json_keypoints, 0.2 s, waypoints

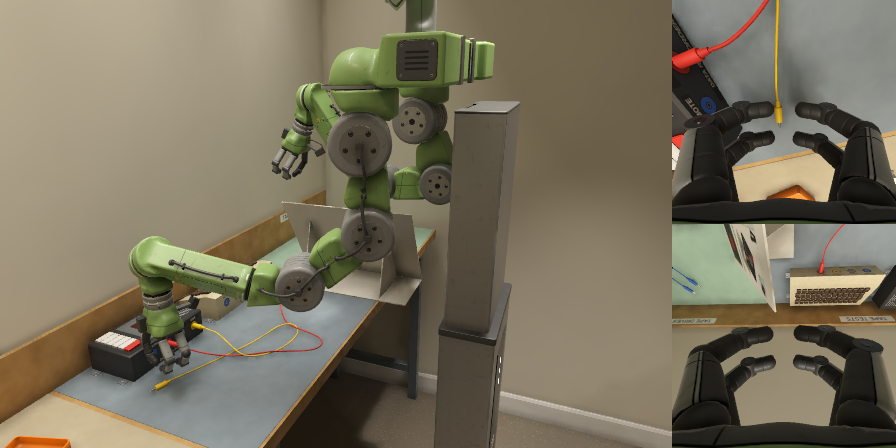R 503 -229 355, 42 -3 -91, 1 100 -3, 20, tips 18 -18 131, 18 18 131, -18 18 131, -18 -17 131. L 477 347 52, 0 0 -100, -94 33 0, 20, tips 19 18 131, 18 -18 130, -18 -18 131, -18 18 130. Base. Camera -249 1006 660, 41 -86 -31, -91 -42 -2
{"right": {"points": [451.8, -225.2, 463.9, 502.5, -248.6, 355.9, 502.8, -209.1, 354.7], "thumb": [18.1, -17.8, 130.8], "index": [18.4, 17.8, 130.7], "middle": [-18.4, 17.6, 130.7], "ring": [-18.4, -17.5, 130.7]}, "left": {"points": [477.0, 346.9, 171.9, 458.5, 353.5, 51.9, 496.2, 340.4, 52.0], "thumb": [18.6, 18.1, 130.5], "index": [18.4, -17.9, 130.3], "middle": [-18.4, -17.6, 130.7], "ring": [-18.4, 18.1, 130.2]}, "base": [0.0, 0.0, 0.000]}

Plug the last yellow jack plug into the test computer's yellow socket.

{"right": {"points": [451.8, -225.2, 464.0, 502.4, -248.6, 355.9, 502.6, -209.1, 354.8], "thumb": [18.1, -17.9, 130.8], "index": [18.4, 17.3, 130.6], "middle": [-18.4, 16.8, 130.5], "ring": [-18.4, -16.8, 130.6]}, "left": {"points": [481.0, 343.2, 156.2, 462.2, 349.3, 36.2, 500.3, 337.2, 36.3], "thumb": [18.6, 18.0, 130.5], "index": [18.4, -18.0, 130.2], "middle": [-18.4, -17.7, 130.6], "ring": [-18.4, 18.2, 130.1]}}
